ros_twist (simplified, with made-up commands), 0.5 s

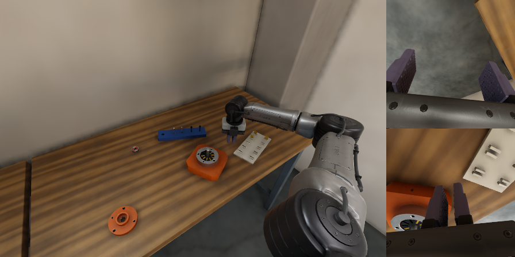R 173 -713 943, 0 1 -100, -99 -15 0, 13. L 517 82 1158, 0 0 -100, 0 -100 0, 94. Base. Head -75 40. Camera 182 -82 1516, 20 -74 -65, -97 -26 0

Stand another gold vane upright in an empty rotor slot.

right_twist: {linear: {x: -0.139, y: -0.161, z: -0.032}, angular: {x: 0.00, y: -0.01, z: 1.41}}
right_gripper: {position: 0.017}
left_twist: {linear: {x: 0.000, y: 0.000, z: 0.000}, angular: {x: 0.00, y: 0.00, z: 0.00}}
left_gripper: {position: 0.094}
cmd_vel: {linear: {x: 0.000, y: 0.000}, angular: {z: 0.000}}
head: {pan: 0.00, tilt: 0.00}
